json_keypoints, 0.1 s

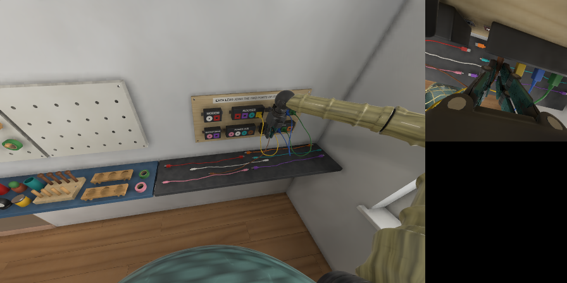R 753 -424 928, 19 0 -98, 2 -100 1, 11. Base. Camera 135 -12 1434, 75 -10 -65, -13 -99 0
{"arm": {"points": [730.8, -424.2, 1046.1, 752.7, -408.6, 928.1, 753.4, -440.0, 928.3]}, "base": [0.0, 0.0, 0.000]}

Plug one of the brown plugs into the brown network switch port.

{"arm": {"points": [736.0, -424.8, 1046.6, 758.0, -415.0, 928.7, 758.5, -435.0, 928.8]}, "base": [-0.2, 0.0, -0.001]}
